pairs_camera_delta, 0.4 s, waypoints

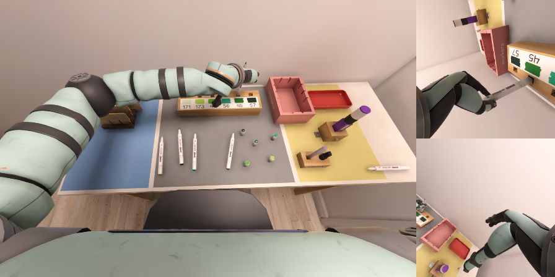R 396 -255 158, 0 43 90, 0 -90 43, 81, tips 13 -10 103, 18 89 104, 3 90 105. L 121 -223 540, -1 -53 85, -100 -1 -1, 3, tips 14 -28 104, 13 -51 105, 5 -38 54. Base. Head 0 57. Camera 551, 0 -43 -90

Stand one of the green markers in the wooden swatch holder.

R: position x=+0 y=+0 z=+0 | L: position x=+0 y=+3 z=+7 grip=-3 thumb thumb_x=+0 thumb_y=-6 thumb_z=-2 index index_x=+1 index_y=+6 index_z=-2 middle middle_x=+0 middle_y=+0 middle_z=+0
